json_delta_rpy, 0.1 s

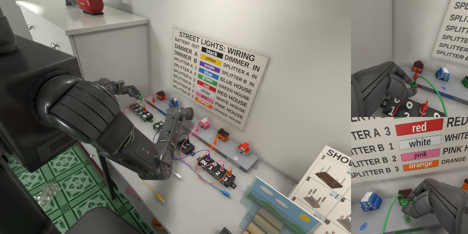R 651 -118 79, 46 58 -67, 79 -62 1, 2, tips 14 27 104, 14 47 106, 5 38 53, -9 36 47, -18 35 42. L 611 150 97, 27 -70 -67, -93 -37 0, 2, tips 13 -29 104, 14 -49 105, 6 -38 52, -8 -35 47, -19 -35 43. Base. Camera -92 -499 701, 68 39 -62, 53 -85 5

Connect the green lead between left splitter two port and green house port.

{"right": {"position": {"x": 0.0, "y": 0.0, "z": -0.8}, "grip": 0.00}, "left": {"position": {"x": 0.0, "y": 0.3, "z": -2.5}, "grip": 0.00}}
